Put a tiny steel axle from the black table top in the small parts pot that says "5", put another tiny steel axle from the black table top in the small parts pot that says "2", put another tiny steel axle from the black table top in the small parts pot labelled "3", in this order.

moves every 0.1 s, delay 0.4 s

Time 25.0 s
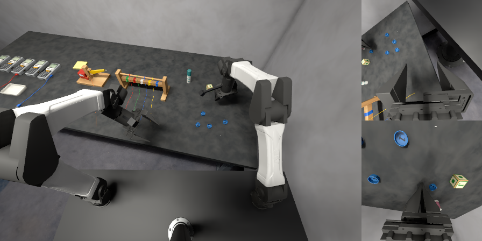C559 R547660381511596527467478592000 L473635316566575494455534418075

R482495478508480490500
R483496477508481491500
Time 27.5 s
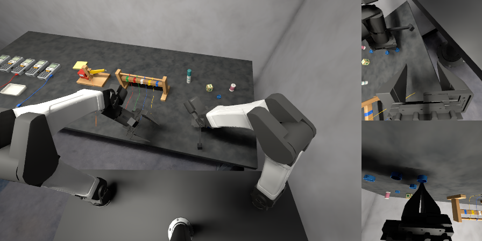C559 R520666346502573568400496506000 L474636316566575493453534418075

hold
hold
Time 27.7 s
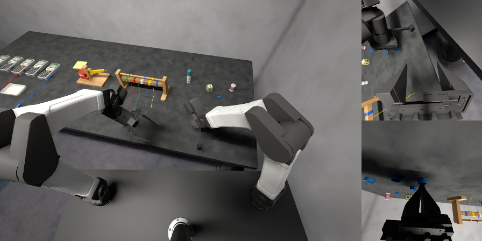C559 R520668346502573568400496507000 L474636316566575493453534418075

hold
R500492501501501500500
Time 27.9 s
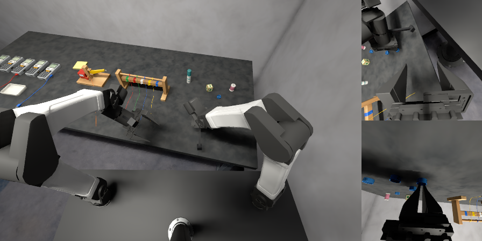C559 R518667348500573568400496505005 L473635316566575494455534418075

R497479503502501501500
R497471502503500502500
